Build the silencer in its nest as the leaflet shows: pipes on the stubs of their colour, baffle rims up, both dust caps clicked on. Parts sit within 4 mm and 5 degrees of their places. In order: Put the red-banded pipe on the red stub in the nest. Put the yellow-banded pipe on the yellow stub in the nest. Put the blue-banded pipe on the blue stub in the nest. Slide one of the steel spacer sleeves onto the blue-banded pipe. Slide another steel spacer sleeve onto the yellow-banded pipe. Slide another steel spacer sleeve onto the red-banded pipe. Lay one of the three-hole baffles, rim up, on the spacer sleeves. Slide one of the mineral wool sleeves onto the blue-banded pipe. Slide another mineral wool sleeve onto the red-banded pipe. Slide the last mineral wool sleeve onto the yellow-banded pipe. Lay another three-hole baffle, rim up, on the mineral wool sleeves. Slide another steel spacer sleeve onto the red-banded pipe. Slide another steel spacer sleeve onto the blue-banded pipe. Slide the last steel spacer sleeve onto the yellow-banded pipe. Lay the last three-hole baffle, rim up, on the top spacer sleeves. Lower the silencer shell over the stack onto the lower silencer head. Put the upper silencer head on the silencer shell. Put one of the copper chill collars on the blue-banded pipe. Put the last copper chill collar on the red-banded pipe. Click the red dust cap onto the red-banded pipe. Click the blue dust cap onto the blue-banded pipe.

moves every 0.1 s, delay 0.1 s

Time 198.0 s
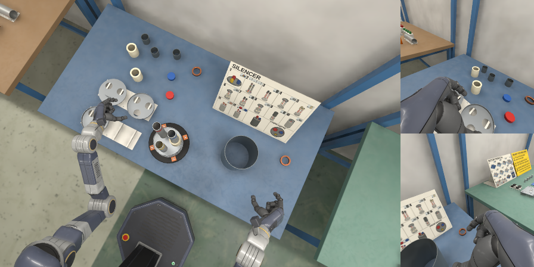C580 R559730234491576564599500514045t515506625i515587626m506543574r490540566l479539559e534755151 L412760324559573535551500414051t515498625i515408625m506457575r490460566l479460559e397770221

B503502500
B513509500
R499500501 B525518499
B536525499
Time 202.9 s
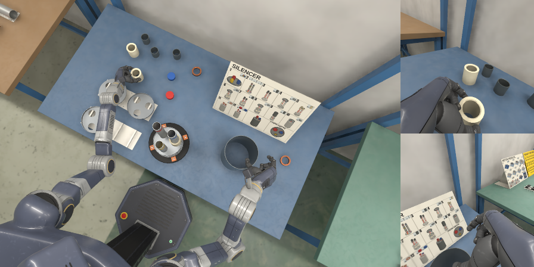C580 R555730268491577564599500514045t515506625i515587626m506543574r490540566l479539559e529755185 L416801383561569539554500416034t515488625i515421625m506457575r490460566l479460559e395766262

Lt501486498i502514498
Li501513498m500500497r500500497
Lt500484498i501515498m500500497r500500497l501500498
Lm500500497r500500497l501499498
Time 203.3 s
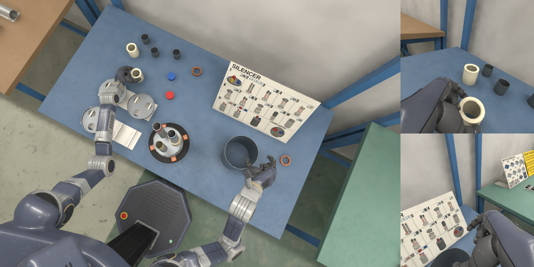C580 R555730268491577564599500514045t515506625i515587626m506543574r490540566l479539559e529755185 L416801383561569539554500416032t515487624i515423625m506457571r490460563l479460556e395766262

Lt501484498m500500497r500500497l501499498
L499497499m500500497r500500497l500500498
L500486498
L501474496500501500500i502515497m500500497r500499497l500500498
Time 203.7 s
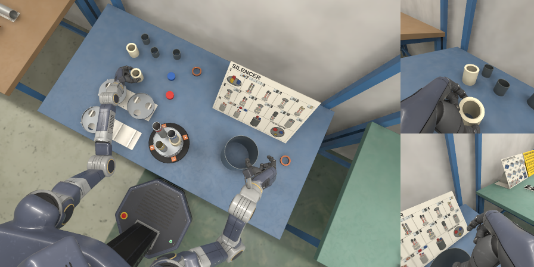C580 R555730268491577564599500514045t515506625i515587626m506543574r490540566l479539559e529755185 L416800383561569538554500416032t515487624i515423626m506456567r491460559l479460554e395766262

L506467486500506500500
L512465474500512500500
L515465468500515500500t501485498m500499498r499499499l500499499
L516464467500515500500
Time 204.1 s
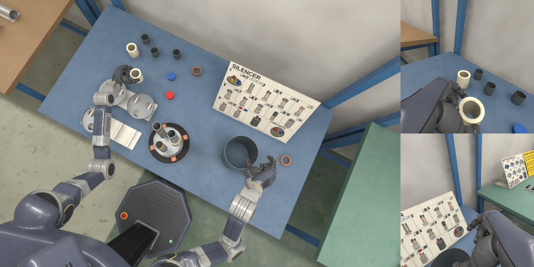C580 R555730268491577564599500514045t515506625i515587626m506543574r490540566l479539559e529755185 L420785375565570531544500410032t515487624i515423625m506456565r491459557l479460552e394768259

L517464466500516500500
L517465466500516500500m500499499r500498499l500499499
L516465466500516499500
L516465466499517499500
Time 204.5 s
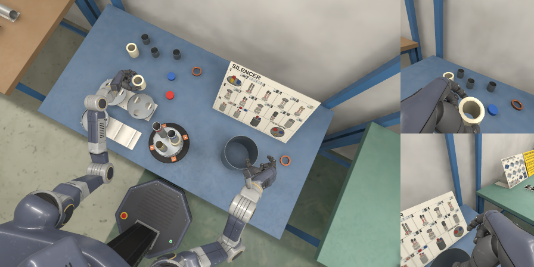C580 R555730268491577564599500514045t515506625i515587626m506543574r490540566l479539559e529755185 L428770360570570516522501402032t515487624i515424625m506455563r490458556l478458551e392770256

L516465466499516500500
L516465467500516500500
L517465467500517499500
L517464467499516499500
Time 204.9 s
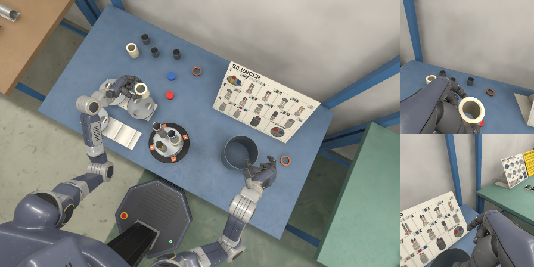C580 R555730268491577564599500514045t515506625i515587626m506543574r490540566l479539559e529755185 L435755344572570499498500400033t515487624i515424625m506455563r490457556l478458551e392769257

L516464466499516500500
L517465466500516500500
L518466466500517500500
L518468465500517500500
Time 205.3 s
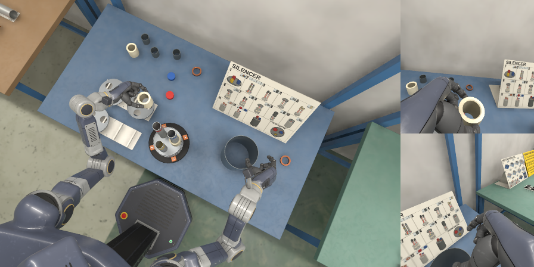C580 R555730268491577564599500514045t515506625i515587626m506543574r490540566l479539559e529755185 L443739329569570482475500403033t515487624i515424625m506455563r490457556l478458551e394766263

L519474463500517499500
L519481461499518499500t502485498
L518489463499517500500
L517496468500515500500
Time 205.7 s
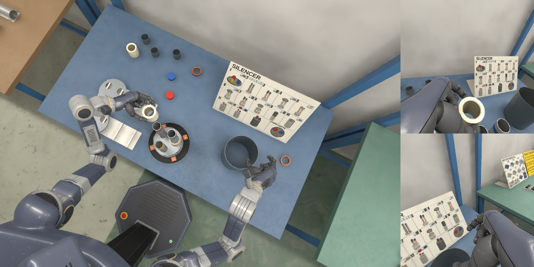C580 R555730268491577564599500514045t515506625i515587626m506543574r490540566l479539559e529755185 L451729312562570464451500413033t515487624i515424625m506455563r490457556l478458551e398761268

L511505479500510500500
L504512489500505500500
L500508496
L499502499500501499500
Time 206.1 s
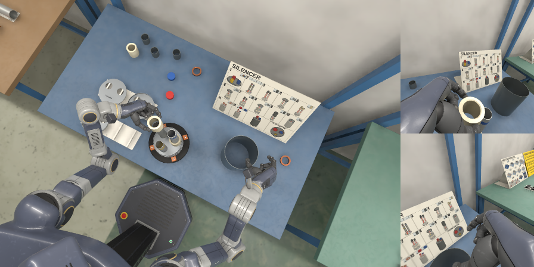C580 R555730267491577564599500514045t515506625i515587626m506543574r490540566l479539559e529755185 L455732303557570457440500420033t515487624i515424625m506455563r490457556l478458551e399763266

hold
hold
L498503501
L496507502
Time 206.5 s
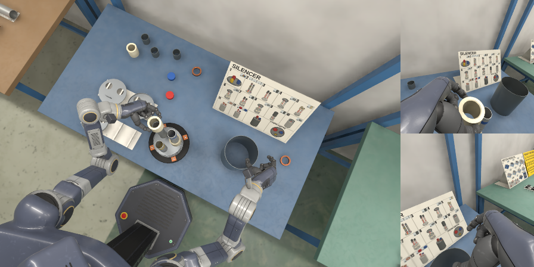C580 R555730268491577564599500514045t515506625i515587626m506543574r490540566l479539559e529755185 L455733304557570457439500421033t515487624i515424625m506455563r490457556l478458551e399763265

L497508501
L498509500
L499516499
L499524499
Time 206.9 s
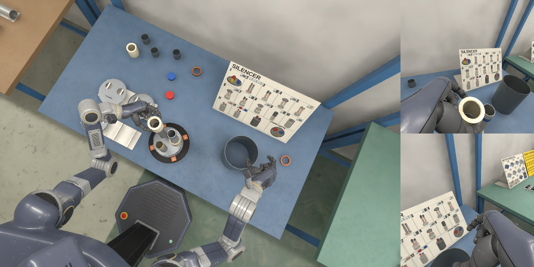C580 R555730268491577564599500514045t515506625i515587626m506543574r490540566l479539559e529755185 L455737304557569456439500421033t515487624i515424625m506455563r490457556l478458551e398765263

L499528499
L499530500
L499531500
L499531499
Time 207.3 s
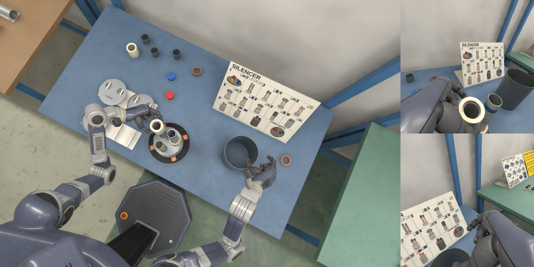C580 R555730267491577564599500514045t515506625i515587626m506543574r490540566l479539559e529755185 L455750304557569456439500421033t515487624i515424625m506455563r490457556l478458551e395770255

L499531499
L499531499
L499531499
L499531500
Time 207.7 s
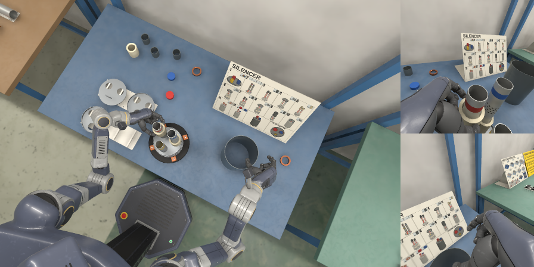C580 R555730267491577564599500514045t515506625i515587626m506543574r490540566l479539559e529755185 L455764304557569456439500421033t515487624i515424625m506455563r490457556l478458551e392774246

L499531500
L499530499
L499528499
L499525499
